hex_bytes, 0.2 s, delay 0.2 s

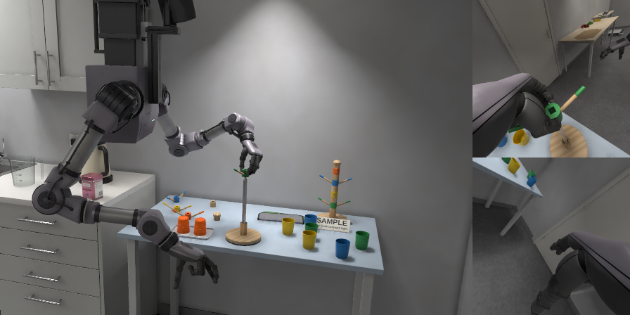R -104 653 1166, 16 97 -18, 98 -13 17, 96, tips 15 -12 123, 26 105 124, 5 106 125, -11 40 66, -27 37 59. L 55 455 1763, -26 93 -25, -68 1 73, 25, tips 15 -26 124, 22 -67 125, 5 -67 125, -12 -43 56, -28 -40 51. Base. Camera 1568, 1 22 98, 100 -3 0

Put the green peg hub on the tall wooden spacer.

8008008008008008000008008008008008008008008008008008008008008008007CB801882800800800E43800800800800800800800800800800800800800800800800800800
